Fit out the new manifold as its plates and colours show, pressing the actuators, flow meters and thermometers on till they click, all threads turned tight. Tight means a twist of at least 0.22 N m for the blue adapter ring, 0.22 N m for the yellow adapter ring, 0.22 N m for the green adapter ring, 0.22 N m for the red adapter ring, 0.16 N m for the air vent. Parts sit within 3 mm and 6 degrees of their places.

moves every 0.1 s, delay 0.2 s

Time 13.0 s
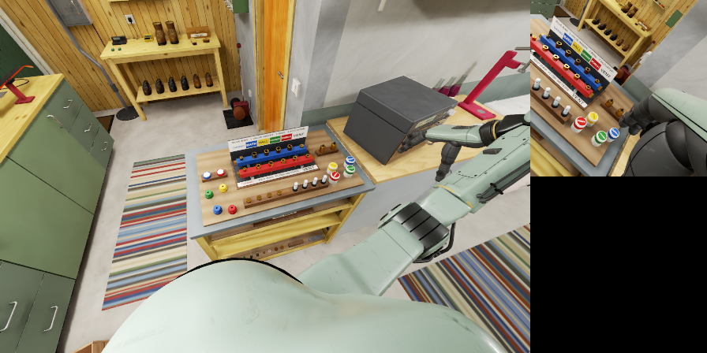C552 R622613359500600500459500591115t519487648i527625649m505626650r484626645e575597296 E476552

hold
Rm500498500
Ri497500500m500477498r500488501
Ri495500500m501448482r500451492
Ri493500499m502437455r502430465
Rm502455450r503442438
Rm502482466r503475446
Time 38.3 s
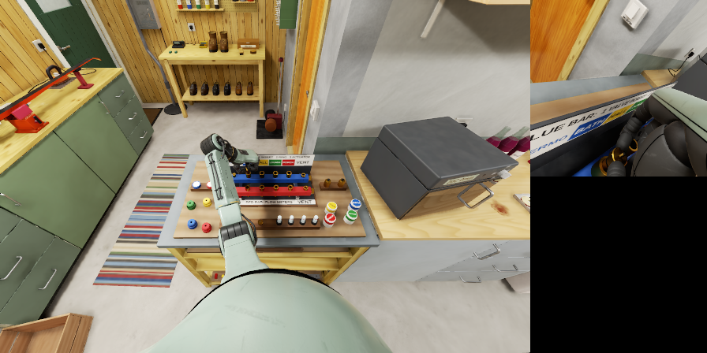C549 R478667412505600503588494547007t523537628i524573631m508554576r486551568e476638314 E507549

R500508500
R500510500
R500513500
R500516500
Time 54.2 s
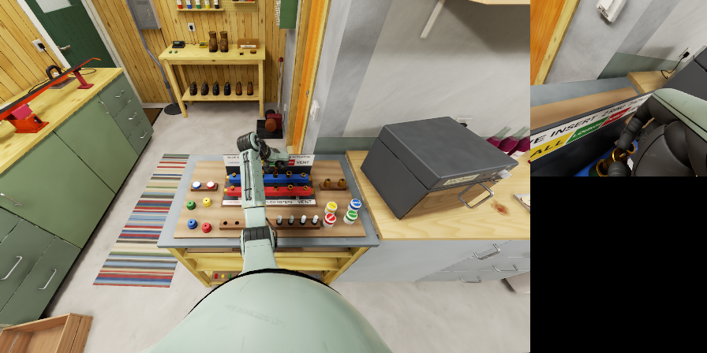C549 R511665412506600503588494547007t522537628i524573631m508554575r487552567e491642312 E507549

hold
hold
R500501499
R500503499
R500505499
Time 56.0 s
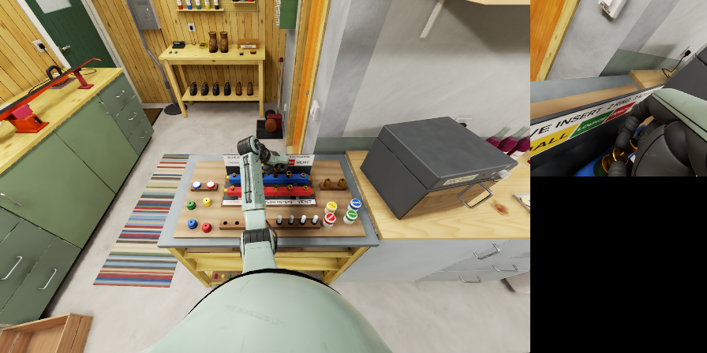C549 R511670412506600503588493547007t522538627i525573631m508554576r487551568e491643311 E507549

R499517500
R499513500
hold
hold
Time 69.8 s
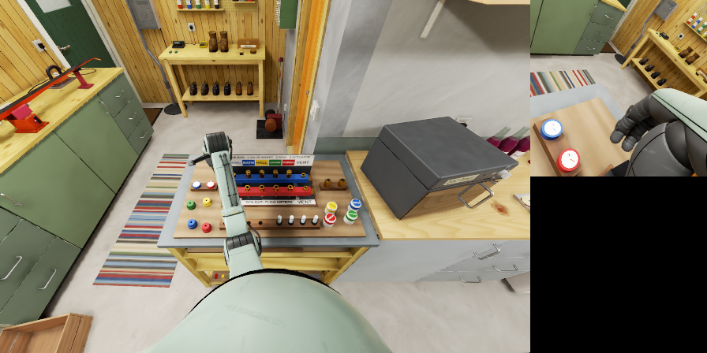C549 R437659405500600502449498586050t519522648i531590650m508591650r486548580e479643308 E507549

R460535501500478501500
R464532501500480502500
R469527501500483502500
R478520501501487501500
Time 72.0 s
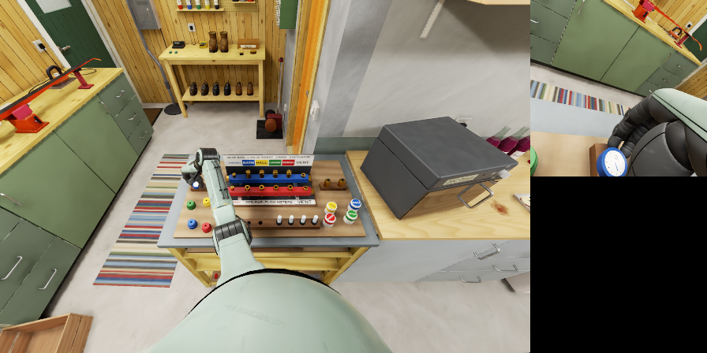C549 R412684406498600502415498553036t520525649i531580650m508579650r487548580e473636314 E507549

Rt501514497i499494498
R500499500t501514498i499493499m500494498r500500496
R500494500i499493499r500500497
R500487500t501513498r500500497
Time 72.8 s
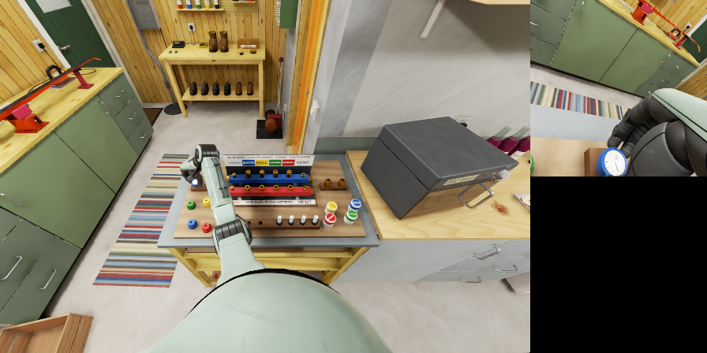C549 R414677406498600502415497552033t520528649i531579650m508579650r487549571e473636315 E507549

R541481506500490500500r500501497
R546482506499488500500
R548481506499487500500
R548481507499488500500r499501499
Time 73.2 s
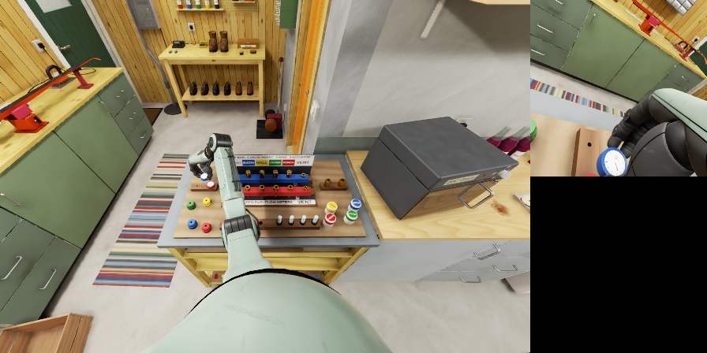C549 R430669408498600502408497539033t520528649i531579650m508579650r487550568e481634319 E507549

R547484506499488500500
R543489506499489499500
R538495505499491499500
R528498504500493500500
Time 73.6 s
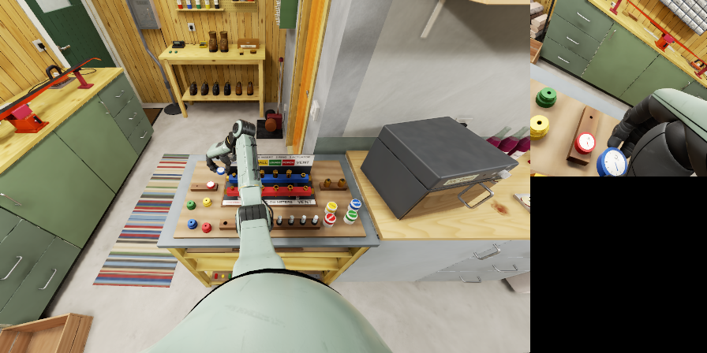C549 R450662411497600501402497522033t520528649i531579650m508579650r486551567e491628326 E507549

R519501503500495500500
R509501501
R503500500
hold
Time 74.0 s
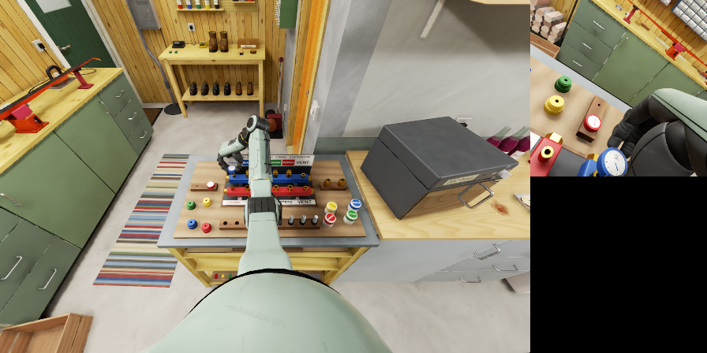C549 R459662412497600501401497514033t520528649i531579650m508579650r486551567e495625329 E507549

R500500500
R500501500
R500504501499499499500
R500508501498499499500
R500508501498500499500
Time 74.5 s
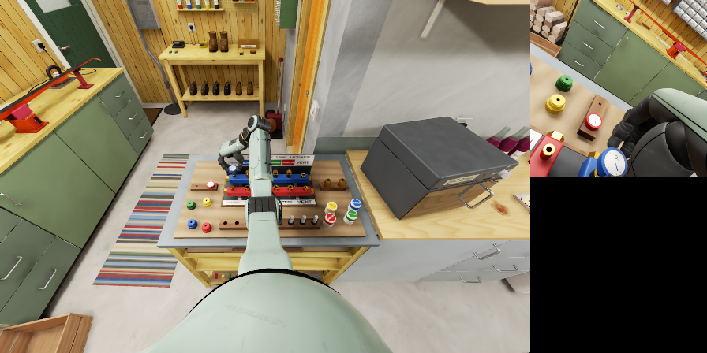C549 R459663412498600500401498514033t520528649i531579650m508579650r486551567e495624329 E507549

R500506500
R500505500
R500505499
R500503500
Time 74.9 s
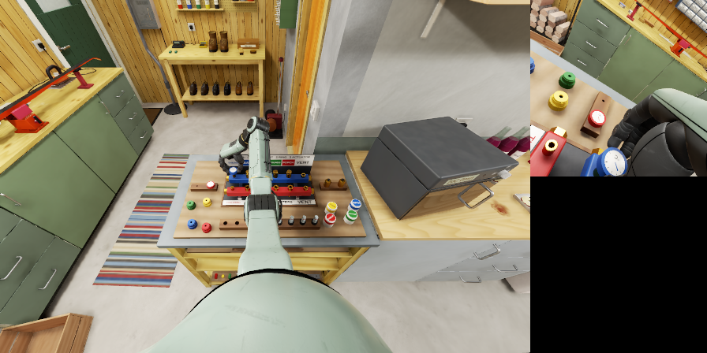C549 R459666412499600498401499514033t520528649i531579650m508579650r486551567e495624330 E507549

R500501500
hold
hold
R500503500t502517496i499491497m500493498r500500501
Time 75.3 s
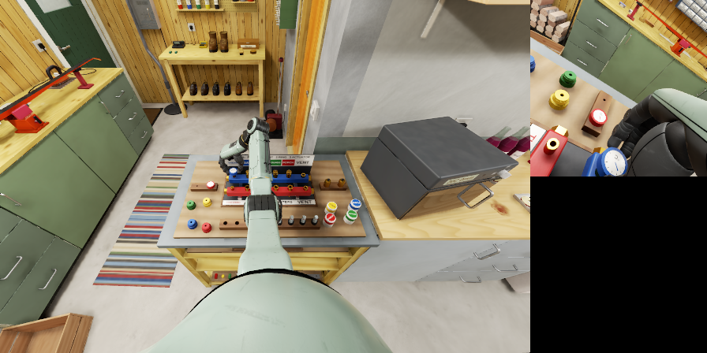C549 R459666412499600498401499514033t520528649i531579650m508579650r486551567e495624330 E507549

R500506500t503527493i498486496m499488496
R500508500t503532490i498484495m499486495
R500510500t503533490i497482495m499485495
R500511500
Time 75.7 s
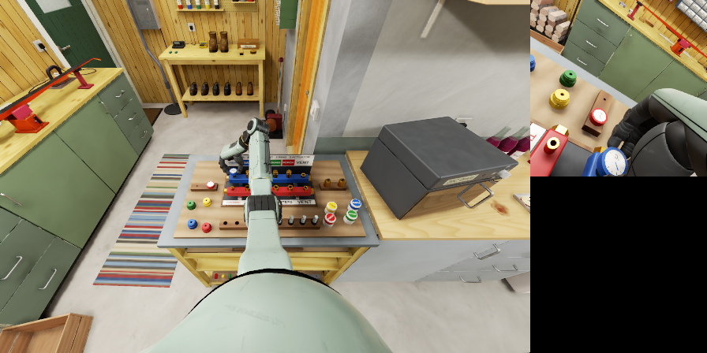C549 R459668412499600498401499514031t520528649i531579650m508578650r486551568e495624330 E507549

R500514500499500500500
R500518500
R499520500498500500500m500485494r500500499
R500517500
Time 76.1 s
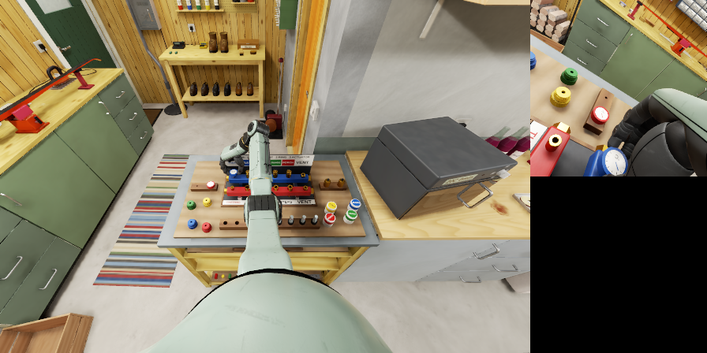C549 R459670413498600498401499514030t520528649i531578650m507578649r486551568e495624331 E507549

R500517500
hold
hold
R500512500
R500507500500500500500
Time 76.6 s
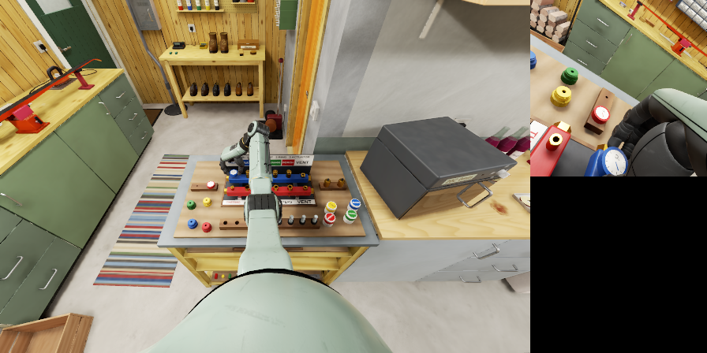C549 R459670413498600498401499514030t520528649i531578650m508577649r486551567e495623331 E507549

R500502500
R500498500
R500498500501500500500
R500498500501500500500
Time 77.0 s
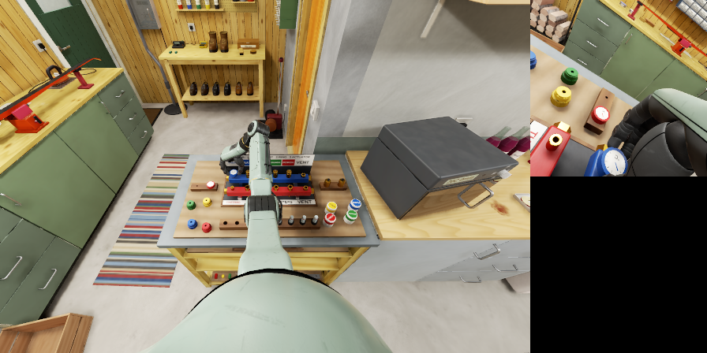C549 R459669412498600498401499514031t520528649i531578650m508578650r486551567e495624329 E507549

hold
hold
R500499500t501517496i499491497m500492497
R500500500t499500500i500499500m500499500
Rt500499500i500501500m500501500
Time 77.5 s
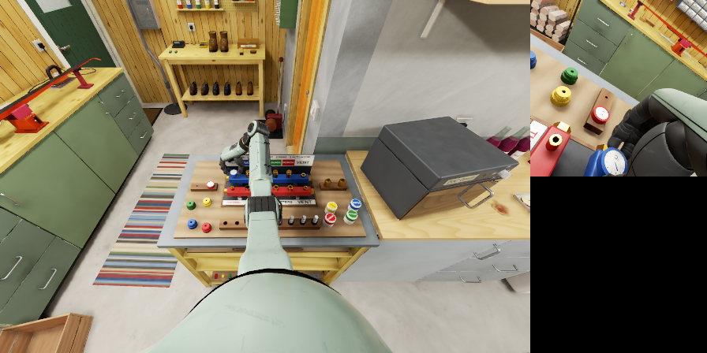C549 R459669412498600499401499514033t520526649i531579651m508579650r486551567e495625329 E507549

hold
R500499500t500500499i500501500m500501500
R500497500i500501500m500501500
R500491500t500496500i499505500m500505500r500500501
R499485500500501500500t500493500i499510499m500510499r500498506
R495484498500505500500i500509499m500510499r501497508
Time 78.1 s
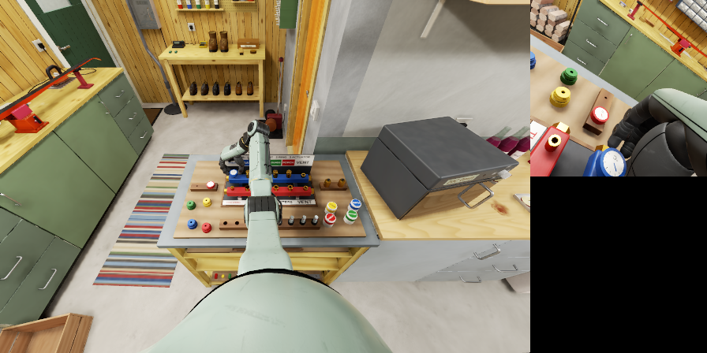C549 R459667412498600499401499514038t520525648i531582651m508581650r486551567e495624329 E507549

R488486497500511500500t500498500m500506500r501497508
R480491495500518500500t500502500r500499506
R474496494500524500500r500500504
R470506493501528500500
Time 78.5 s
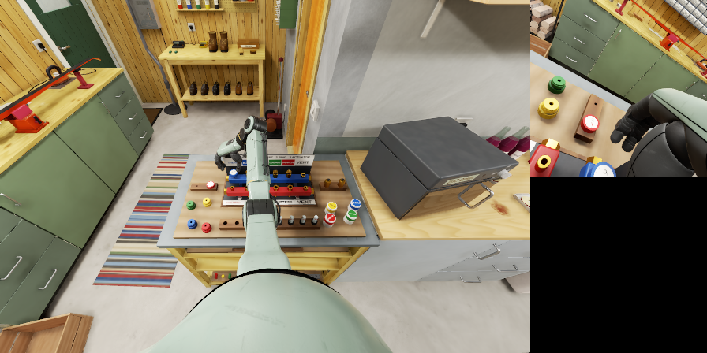C549 R454661411498600499405499530052t520520648i531591650m508591650r487548577e492629325 E507549

R468516492501530500500
R468527492501530500500r500500501
R469532493501529500500m501500500
R473531494501525500500
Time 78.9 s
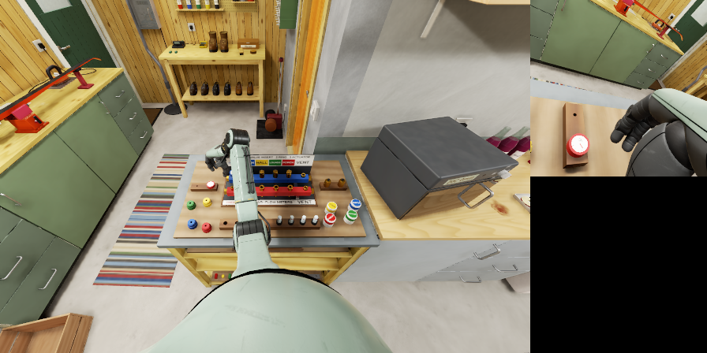C549 R441667408498600501427498568050t520522648i531591650m508591650r487548579e484641312 E507549

R479525495501521500500
R485519496501515500500
R490513497501509500500
R495506498501504500500
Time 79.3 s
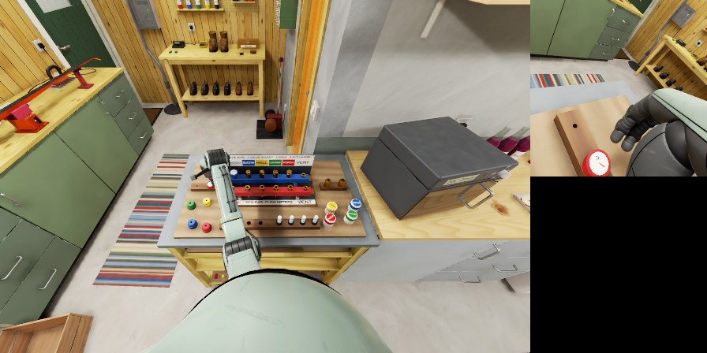C549 R431678406499600502452498588050t520522648i531591650m509591650r487548580e479646303 E507549

hold
R500500500
hold
R499500500
R500500500
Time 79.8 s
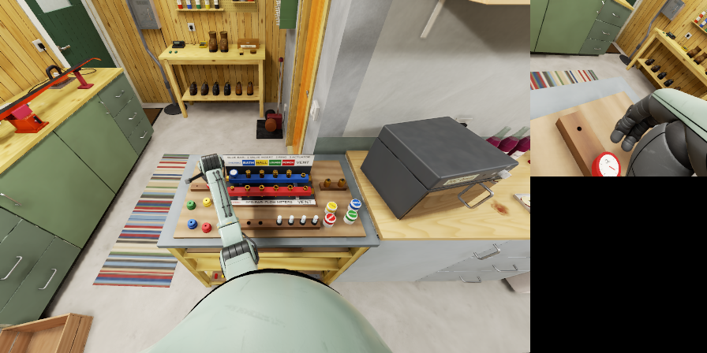C549 R430680406499600503455497589050t520522648i531591650m509591650r487548580e478647302 E507549

R501503500t499503500i500497500m500496500
R501509500t499504500i500496500m500495500
R500513500t500504500i500496500m500495500
R500512500t500504500i500496500m500495500
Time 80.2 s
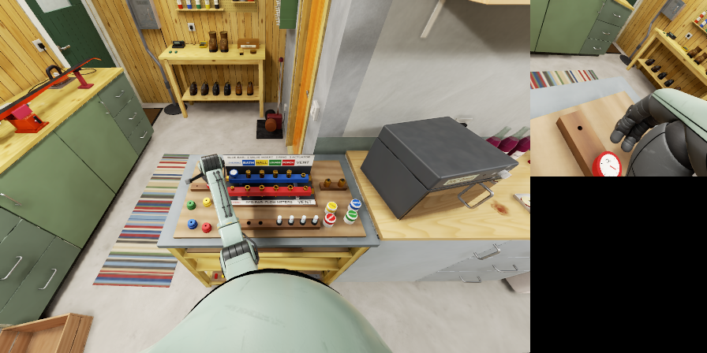C549 R430682406499600503455497589045t519524648i531589650m509588650r487548580e478647302 E507549

R500508500500501500500i500496500m500495500
Rt500503500i500496500m500495500
Rt500499500i500501500m500495500
Rt500501500i500499500m500499500
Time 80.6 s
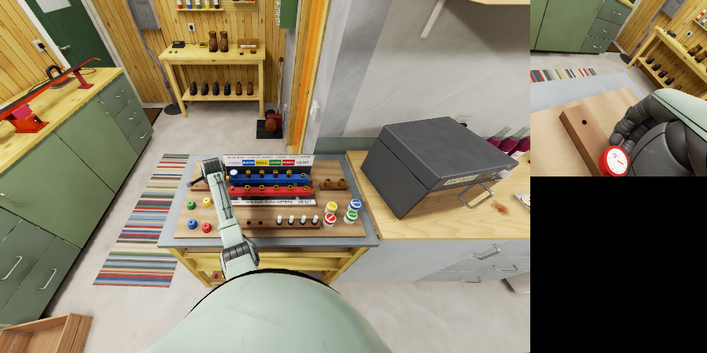C549 R430685406499600503456497590037t519527649i531585650m509582650r487548580e478648301 E507549

Rt501507499i500497500m499498499r500501498
Rt501512498i499494499m499497498r500500496
R500501500t501512498m500495498
Rt500512498i499492499m500493498r500500496
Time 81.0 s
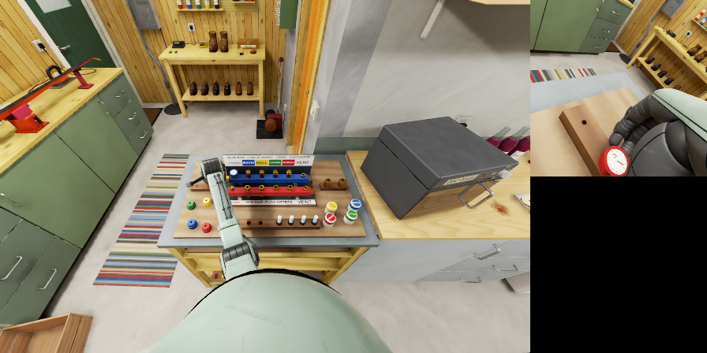C549 R430685406499600503456497590035t520529648i531585650m508581650r487549578e478648301 E507549

R500498500r500500497
R500494500i500492498r500500497
R500488500r500501497
R500482500
